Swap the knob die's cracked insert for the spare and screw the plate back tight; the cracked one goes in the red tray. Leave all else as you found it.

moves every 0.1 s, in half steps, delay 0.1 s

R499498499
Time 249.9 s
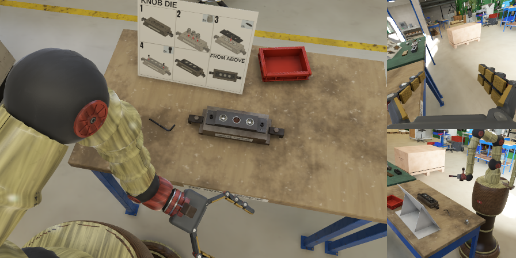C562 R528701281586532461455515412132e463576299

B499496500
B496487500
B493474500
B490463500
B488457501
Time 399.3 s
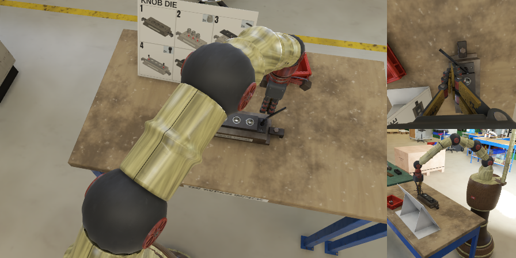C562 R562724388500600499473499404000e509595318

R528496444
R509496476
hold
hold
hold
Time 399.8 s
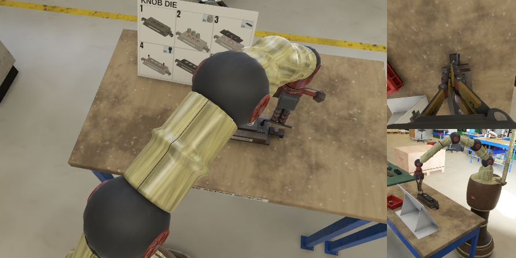C562 R568724380500600500471500404000e514593314

hold
R483496460500504500500
R464496428500508500500
R434496424501510499500
R412494456501510499500
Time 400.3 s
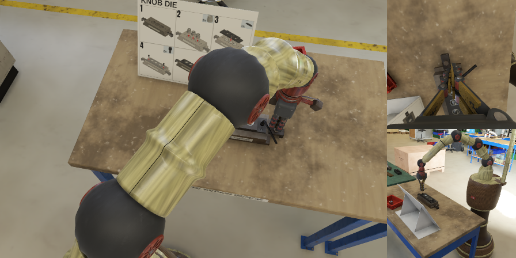C562 R564724371500600500467500405000e512589310

R404496503499510501500
R415498544499508501500
R446500575499508501500
R479498590499510501500
R524496585500510500500
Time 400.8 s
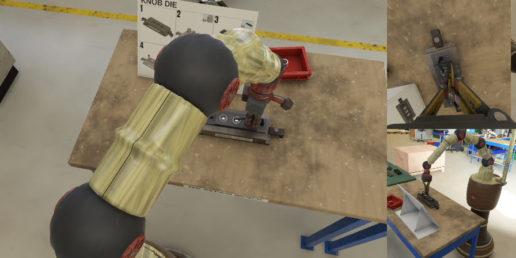C562 R545724378501600500460500408000e502583312

R558496570501510501500
R585498533501510501500
R595496495503508500500
R580496452501508499500
R554496422501510499500
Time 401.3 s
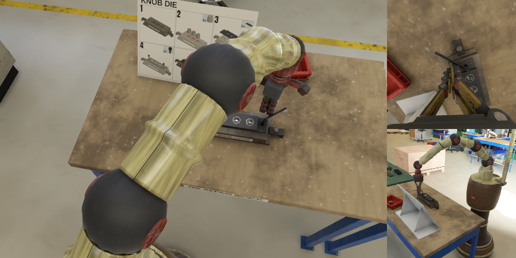C562 R562724388500600499453499412000e510595318

R511496406501510499500
R474496407501510499500
R435496431499508499500
R412498459499508499500
R405496507499508499500
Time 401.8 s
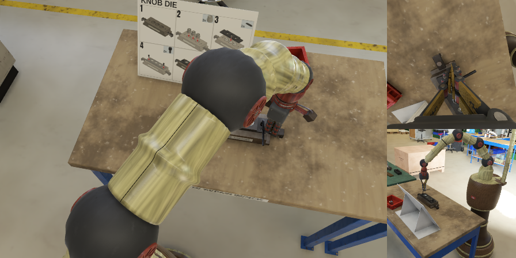C562 R559724368500600500446500416000e510586308

R414498543499510501500
R446498575499510501500
R482498590499510501500
R526496587500508500500
R559498569501508501500
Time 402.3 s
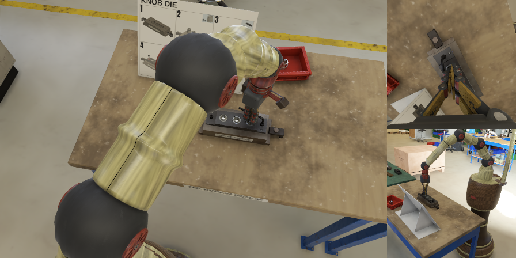C562 R546724383501600499439500421000e502586315

R586498531501510501500
R593496494503510500500
R579496451503510500500
R552496420501510499500
R512496405501508499500
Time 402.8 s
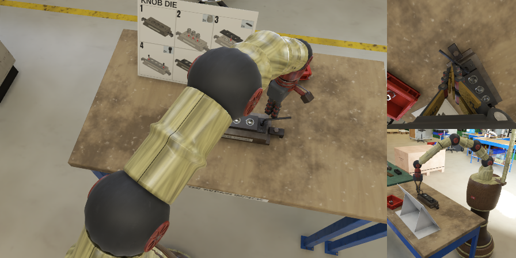C562 R565724384499600500432499426000e512596317

R473494409500508497500
R433496432499510499500
R411498461499510499500
R408498502500508500500
R420498532499508501500
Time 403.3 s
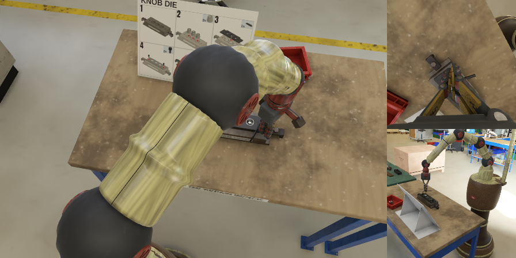C562 R554724368501600500427501432000e508584308

R445498553499508501500
R467498559499506501500
R489496558500504500500
R503496552501504501500
R514496543501504501500
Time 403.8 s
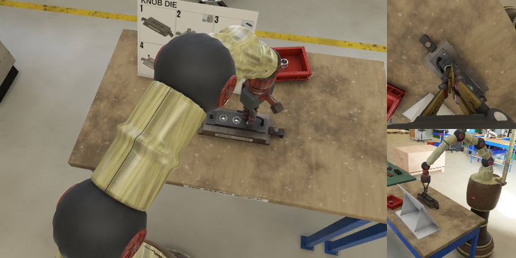C562 R545724381501600499423500436000e501586314

R518496533501504501500
R512496519
hold
R499496499
hold
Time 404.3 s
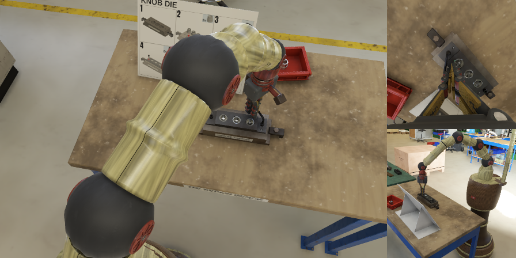C562 R547724387500600500422499438000e503590318

hold
hold
hold
hold
hold
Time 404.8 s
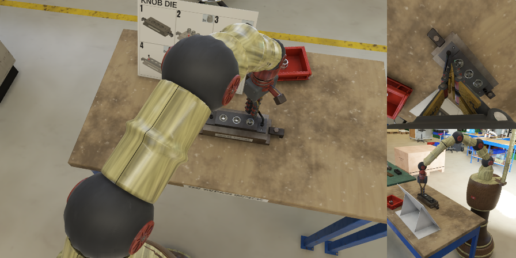C562 R547724387500600500422500438000e503590318

R522496509
R547496517
R574498509
R582498486
R573498451
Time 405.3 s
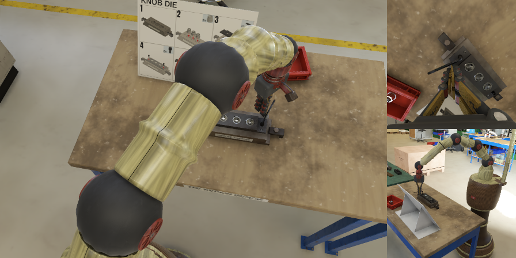C562 R558725389499600499422499438000e507594319

R553496426
R514494409
R479494412
R444496428
R425498454
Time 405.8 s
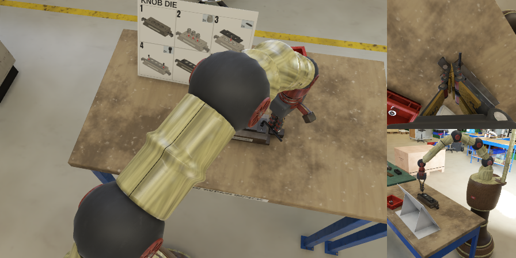C562 R564724371500600501422500438000e512589310

R419498487
R427498511
R442498530
R456496538
R470496543
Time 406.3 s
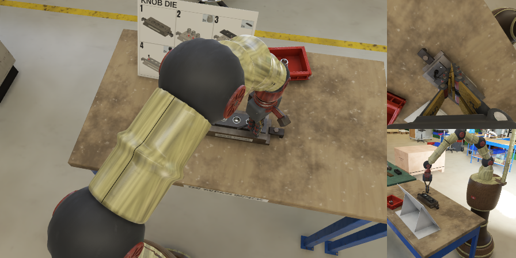C562 R547725371500600500422500438000e504583309

R482496543
R493498540
R500496538
R504496539
R507494537
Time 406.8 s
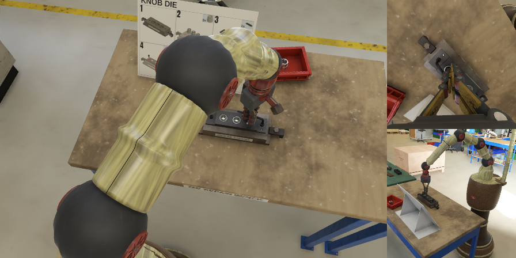C562 R544725380500600499422499438000e502586314

R510494536
R514494535
R517494535
R517494532
R515494528
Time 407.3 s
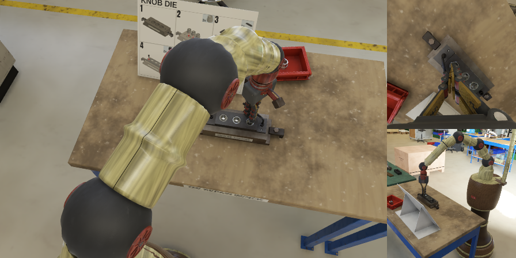C562 R546725384499600498422498438000e503590318

hold
hold
hold
R503494508
R497494500
R494488495
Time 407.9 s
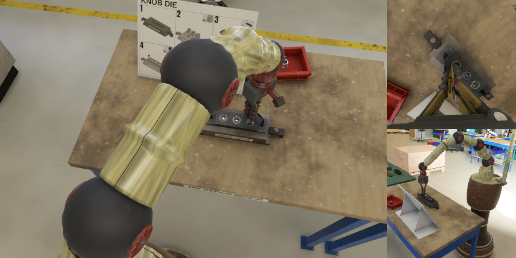C562 R546725385499600499421499438000e503591318

R494476492501500499522
R497458492
R503446491501498499500
R517456491497494497500
R531478490494492495500
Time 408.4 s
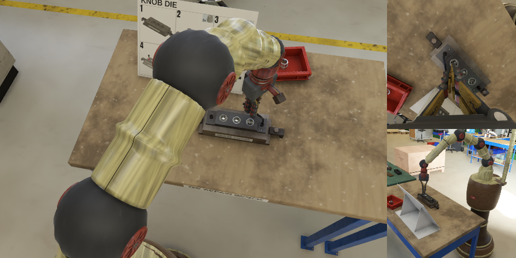C562 R546718384501600500422500437000e501585315

R532506492493492496500
R525522493496494496500
R514532494
R504530496
R498520496
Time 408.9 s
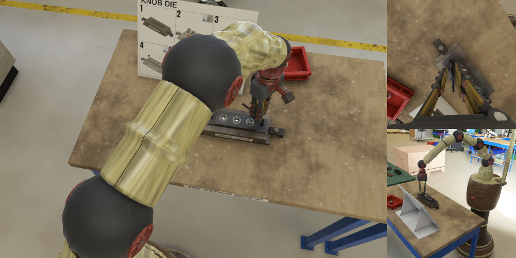C562 R553721383504600496425500434022e504588316

hold
Re507500512
R497496497500500500478
hold
hold
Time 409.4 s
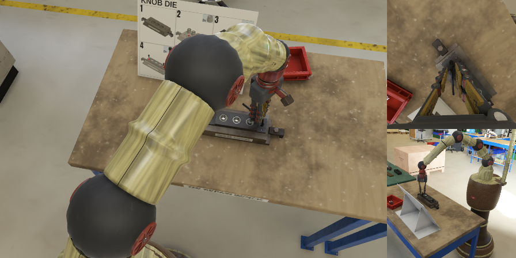C562 R552723383504600496425500434022e504589317

hold
hold
hold
hold
hold
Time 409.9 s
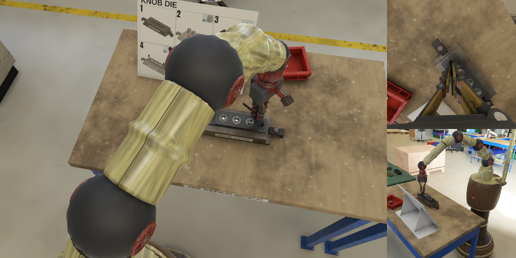C562 R552723383504600496425500434005e504589317

hold
hold
R500496497506500505500
R503492494510500510500
R503486494510500507500
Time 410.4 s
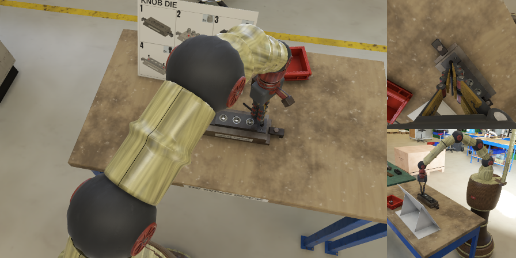C562 R553723382501600498425499434005e505589316

R500480497
R496474499
R487470499500498497500
R465470497503496494500
R440466496502492489500
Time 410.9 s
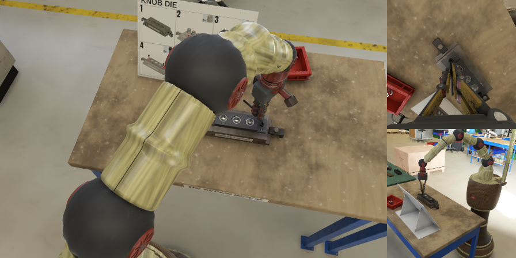C562 R552719382500600501426501433005e505585313

R411468496504490484500
R392472498504488481500
R382482497504488481500
R381488498505488483500
R381496498505488483500
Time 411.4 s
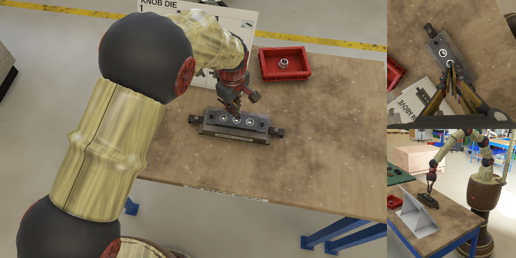C562 R528713382515599506433514427005e488573309

R381504498505488483500e425480504
R382508497505488483500
R384514498505486483500
R385524497505486483500
R388530497506488481500
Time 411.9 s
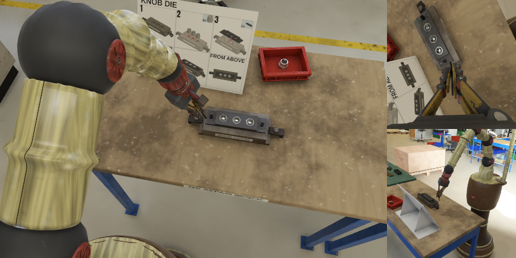C562 R498716382529595513445527421005e468568308

R394540497506488481500
R402548496505488483500
R418558497505488486500
R436562498505490486500
R460556496504492490500
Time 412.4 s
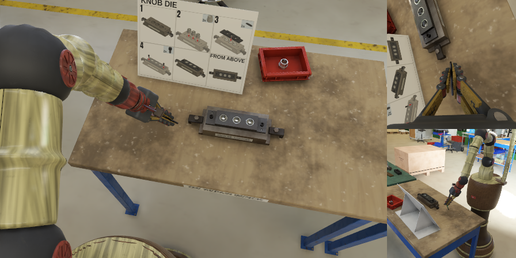C562 R474728381542588520459539417005e450577310

R479542496503496494500
R494528497
R500522497
R501510499
hold
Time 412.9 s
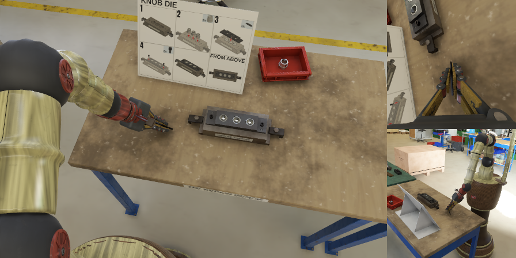C562 R469738381545586523463541417005e445587314

hold
R503498497501500499500
hold
hold
R500496497
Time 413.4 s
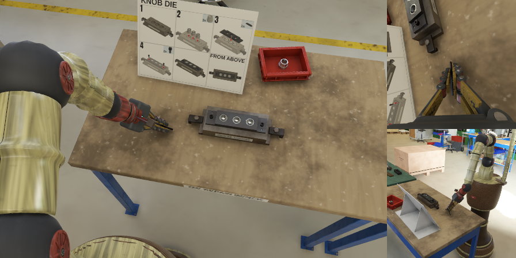C562 R469738381546586523463542417005e445587314

R500496497500500500510
R501496499500500500507
hold
hold
hold
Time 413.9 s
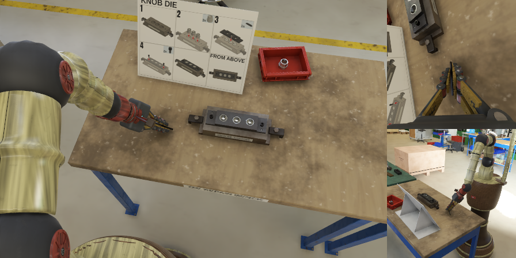C562 R469738381546586523463542417006e445587314

hold
hold
hold
R498498493
R494498483
R491498475
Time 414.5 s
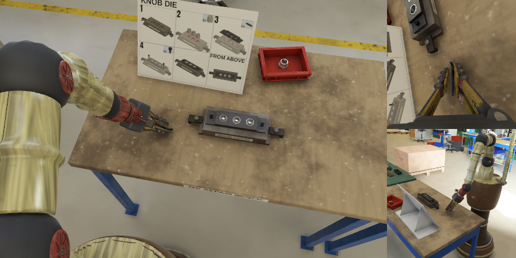C562 R469738381546586523463542417013e445587314

R491496472
R491494472
R491486472
R491470472500500500540
R493452472500500500540
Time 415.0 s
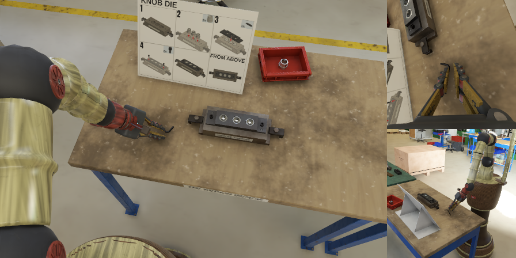C562 R466736374546586524463542417013e443585310

R493432463500500500540
R494418451500500500540
R495408441500500500540
R498406435497500500540
R497416442497500500536
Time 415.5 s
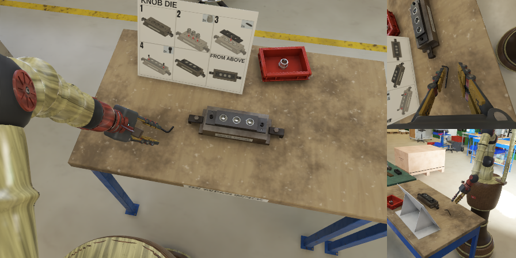C562 R464718363545586525464543417039e443571296

R498436455
R499462472
R501482487
R503494494
hold
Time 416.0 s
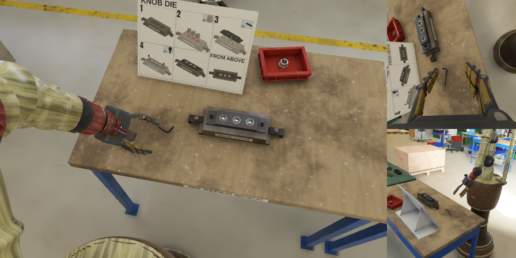C562 R464707355545586524464542417070e445560283

hold
hold
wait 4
R503496497
hold
hold
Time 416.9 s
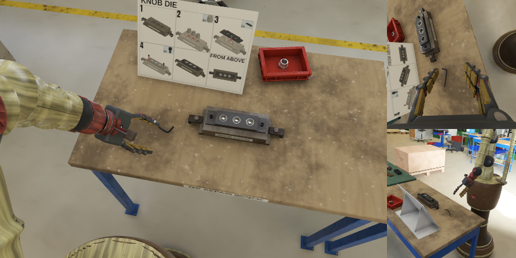C562 R464707355546586523464542417070e445560283

R501498499
hold
hold
hold
hold
hold
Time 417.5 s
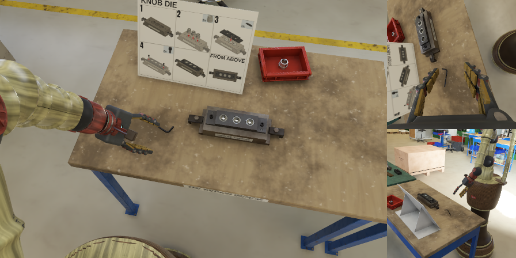C562 R464707355546586523464542417070e445560283

hold
hold
hold
hold
hold
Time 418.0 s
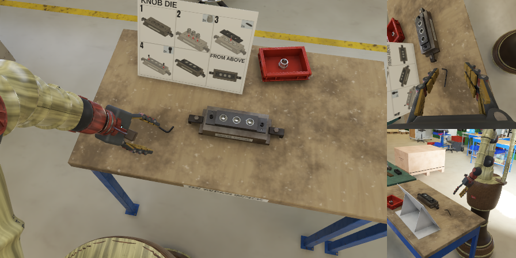C562 R464707355546586523464542417070e445560283

done
